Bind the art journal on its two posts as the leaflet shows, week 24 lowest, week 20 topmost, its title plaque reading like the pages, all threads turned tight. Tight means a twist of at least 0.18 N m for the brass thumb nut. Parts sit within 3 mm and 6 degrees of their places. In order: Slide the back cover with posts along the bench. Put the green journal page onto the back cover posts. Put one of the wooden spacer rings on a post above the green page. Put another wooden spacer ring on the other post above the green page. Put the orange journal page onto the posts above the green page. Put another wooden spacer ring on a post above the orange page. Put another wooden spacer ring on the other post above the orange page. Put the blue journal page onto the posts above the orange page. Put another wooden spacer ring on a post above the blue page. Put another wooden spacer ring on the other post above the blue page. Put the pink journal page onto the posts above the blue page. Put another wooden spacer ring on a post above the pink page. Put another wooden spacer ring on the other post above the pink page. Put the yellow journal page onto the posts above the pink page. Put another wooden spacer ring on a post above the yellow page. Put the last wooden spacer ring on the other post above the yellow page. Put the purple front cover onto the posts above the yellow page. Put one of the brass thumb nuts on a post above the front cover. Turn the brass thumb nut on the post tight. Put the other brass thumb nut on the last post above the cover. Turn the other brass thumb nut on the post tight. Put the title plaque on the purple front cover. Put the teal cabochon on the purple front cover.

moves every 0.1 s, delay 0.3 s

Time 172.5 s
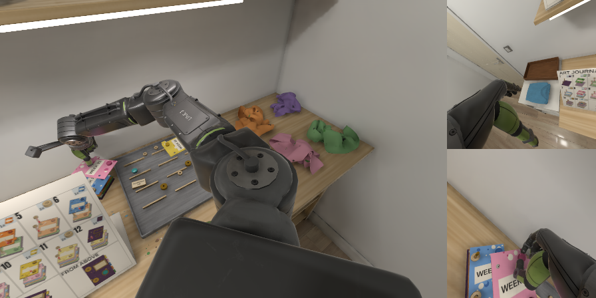C545 R375634367502600499429502571006t518532607i518560608m507545564r489543556l478541551e466562350 L371523207499600500597501474096t515512623i521394624m504394625r487393622l472396602e422516141 E425545

R488502490
R492501493
R495500495
R498499497
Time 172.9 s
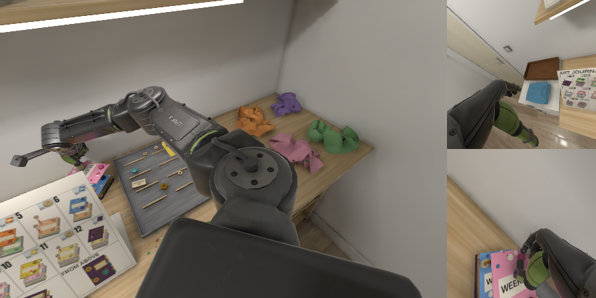C545 R369636363505600502429502570006t518532607i518560608m507545564r489543556l478541551e459563345 L372523207500600500597500474096t515512623i521394624m504394625r487393622l472396602e422516141 E425545

R500499498
hold
hold
hold
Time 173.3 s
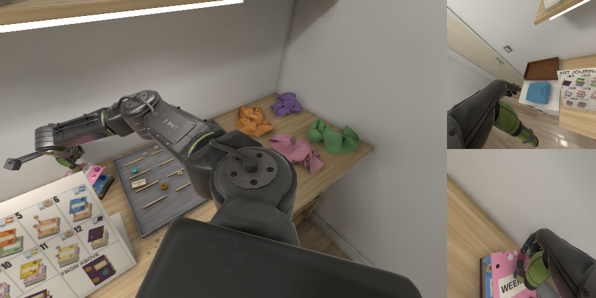C545 R367636362505600502429502570006t518532607i518560608m507545564r489543556l478541551e457564343 L372523207499600500597501474096t515512623i521394624m504394625r487393622l472396602e422516141 E425545

R501499500
R501500500
R501501500
R502501499
R502501499
R501501500
R501501500
